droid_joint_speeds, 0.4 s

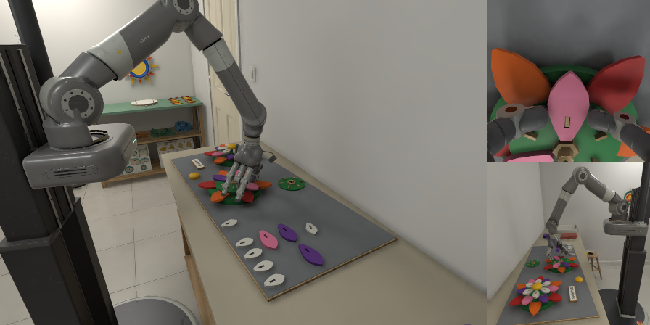R joints -32 51 -17 105 22 40 116, 532 182 56, -10 5 -99, -68 -73 3, 41, tips 0 -34 158, 30 113 167, 0 30 160, -30 114 165. Torso joints 860. Base. Camera 362 -762 563, 15 91 -39, 98 -18 -3

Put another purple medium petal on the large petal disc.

[-0.01, -0.01, -0.01, 0.00, -0.01, 0.01, 0.00, 0.70, 0.000, 0.000, 0.000, 0.000, 0.027, -0.021, 0.000, 0.000, 0.000, 0.000, 0.019, -0.014, 0.000, 0.000, 0.000, 0.000]
